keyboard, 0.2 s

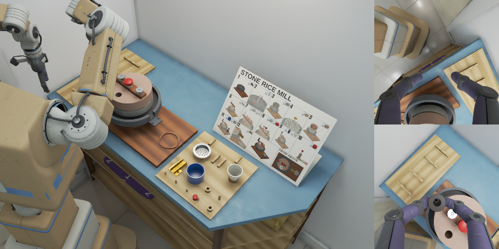R -316 914 1151, 2 92 40, 100 -1 -3, 20, tips 0 -18 145, 0 18 146. L -539 976 1027, 0 100 0, -30 0 96, 50, tips 0 34 146, 0 -33 147. Base. Camera 1229, 0 77 64, 100 0 0

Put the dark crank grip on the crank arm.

R> f5 x15
